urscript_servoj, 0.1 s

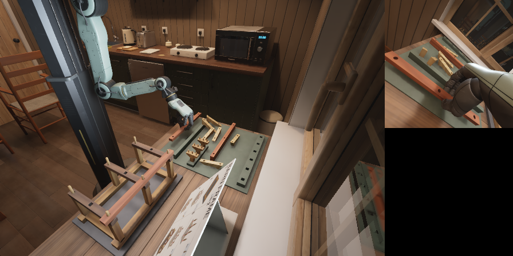R joints 9 -12 117 -17 -71 19, 473 -108 12, -5 -8 -100, 87 -49 0, 16, tips 20 37 148, 31 72 150, 9 72 149, -14 46 71. Torso joints 715. Base. Camera 533 -960 594, -1 82 -57, 100 1 -2
servoj([0.1621, -0.2132, 2.0358, -0.2942, -1.2428, 0.3372])
rq_move(220)
set_thumb([0.020, 0.037, 0.148])
set_index([0.031, 0.072, 0.150])
set_middle([0.009, 0.072, 0.149])
set_ring([-0.014, 0.046, 0.071])
set_torso([0.715])
set_base([0.000, 0.000, 0.0000])

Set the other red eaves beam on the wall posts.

servoj([0.1626, -0.2120, 2.0466, -0.2923, -1.2539, 0.3334])
rq_move(253)
set_thumb([0.023, 0.068, 0.135])
set_index([0.028, 0.057, 0.144])
set_middle([0.007, 0.056, 0.142])
set_ring([-0.014, 0.045, 0.071])
set_base([0.000, 0.000, 0.0002])
